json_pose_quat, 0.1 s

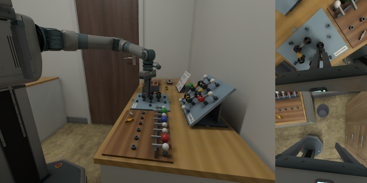R 453 -172 288, 0 0 -100, 0 -100 0, 128. L 538 510 53, -1 0 -100, -26 -97 1, 11. Base. Camera 834 -285 337, -40 87 -29, 91 42 -2
{"right": {"position": [0.453, -0.172, 0.288], "rotation": [0.001, 1.000, 0.000, -0.001], "gripper": 0.128}, "left": {"position": [0.538, 0.510, 0.053], "rotation": [0.002, 0.991, -0.131, -0.005], "gripper": 0.011}, "base": [0.000, 0.000, 0.000]}

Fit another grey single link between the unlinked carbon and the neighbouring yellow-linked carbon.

{"left": {"position": [0.538, 0.510, 0.049], "gripper": 0.008}}
